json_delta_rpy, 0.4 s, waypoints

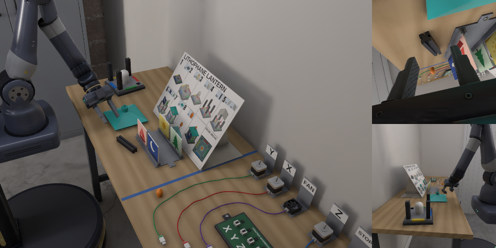R 359 -143 75, 25 -70 -67, 96 25 9, 45. Base. Camera 71 -1211 850, 41 69 -59, 88 -48 5

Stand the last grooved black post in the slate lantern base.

{"arm": {"position": {"x": 5.2, "y": -56.8, "z": -39.0}, "rotation": {"roll": -3.9, "pitch": 4.5, "yaw": 2.3}}, "base": {"forward": -0.1, "left": 0.1, "turn_left": 0.0}}
